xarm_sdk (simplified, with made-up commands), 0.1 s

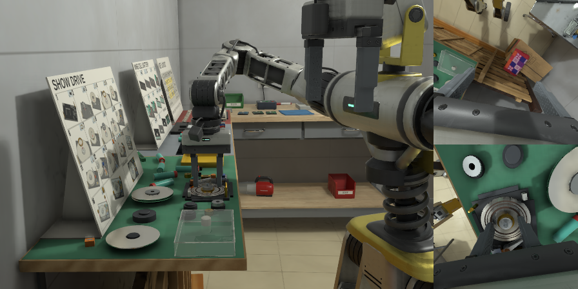R 367 -216 1039, 0 0 -100, 96 -29 0, 44. L 310 240 1284, 0 0 -100, 0 100 0, 110. Base. Camera 608 734 1348, -26 -94 -22, -96 27 -2
right.set_servo_cartesian([367.5, -216.3, 1038.7, -179.8, 0.3, 73.1])
right.set_gripper_position(341)
left.set_servo_cartesian([309.9, 239.7, 1284.2, -180.0, 0.1, -179.9])
left.set_gripper_position(850)
base.move(0.0, 0.0, 0.0)

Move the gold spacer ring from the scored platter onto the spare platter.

right.set_servo_cartesian([367.5, -216.3, 1030.7, -179.9, 0.2, 73.1])
left.set_servo_cartesian([310.0, 239.8, 1284.2, -180.0, 0.1, -179.9])
